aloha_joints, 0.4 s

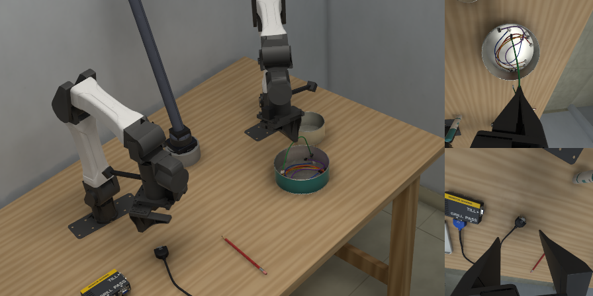R joints 11 -5 109 76 89 -24, 270 -277 125, 1 1 -100, -56 83 0, 75. L joints 36 -5 103 68 91 -52, 308 169 150, 20 -13 -97, 98 5 20, 0. Camera 1496 -824 1336, -67 43 -61, 60 80 -10
[0.622, -0.094, 1.804, 1.192, 1.585, -0.914, 0.00, 0.184, -0.092, 1.896, 1.325, 1.562, -0.411, 1.00]

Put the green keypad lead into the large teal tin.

[0.501, -0.195, 1.938, 1.165, 1.556, -1.026, 0.00, 0.184, -0.092, 1.896, 1.325, 1.562, -0.411, 1.00]
